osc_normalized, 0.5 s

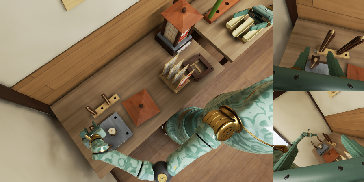R 393 -124 568, 15 99 -7, 92 -17 -35, 110. L 316 769 273, 73 15 -67, 21 -98 0, 44. Base. Camera 132 575 1215, 26 -13 -96, -44 -90 1

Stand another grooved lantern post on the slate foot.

[0.000, 0.000, 0.000, 0.000, 0.000, 0.000, -1.00, 0.350, -0.506, -0.036, -0.007, 0.046, 0.033, 0.21, 0.000, 0.000, 0.000]
